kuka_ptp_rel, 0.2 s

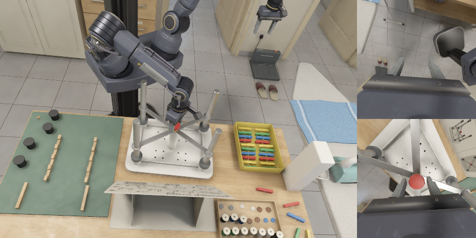R joints -4 45 17 87 -35 61 16, 517 -97 190, 0 0 -100, 36 -93 0, 54. L joints 13 9 -23 77 -13 83 -63, 365 506 382, 0 0 -100, -46 -89 0, 65. Torso joints 581. Base. Camera 981 -544 1061, -44 43 -79, 57 81 13

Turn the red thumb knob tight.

R: PTP_REL {A1 2.85, A2 0.79, A3 4.47, A4 0.04, A5 -3.42, A6 1.43, A7 -22.18}
